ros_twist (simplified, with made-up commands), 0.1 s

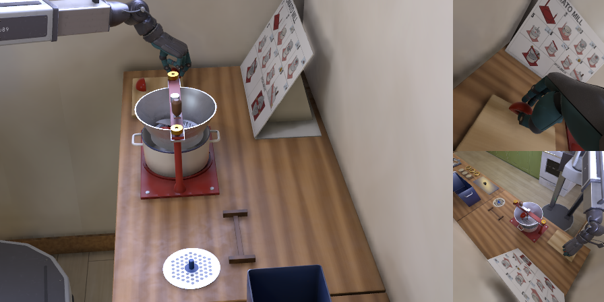R 718 242 71, 1 0 -100, 97 -25 1, 20, tips 15 28 123, 24 63 123, 6 63 123, -8 30 72, -17 31 64. Base. Camera 461 -1678 1142, 17 80 -58, 98 -21 0

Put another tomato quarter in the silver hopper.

twist: {linear: {x: -0.043, y: -0.106, z: 0.179}, angular: {x: 0.04, y: -0.03, z: -0.68}}
gripper: {position: 0.005}
thumb: {thumb_x: 0.000, thumb_y: 0.000, thumb_z: 0.000}
index: {index_x: 0.000, index_y: 0.000, index_z: 0.000}
middle: {middle_x: 0.000, middle_y: 0.000, middle_z: 0.000}
ring: {ring_x: 0.001, ring_y: -0.004, ring_z: -0.011}
little: {little_x: 0.002, little_y: 0.000, little_z: -0.012}
cmd_vel: {linear: {x: 0.000, y: 0.000}, angular: {z: 0.00}}
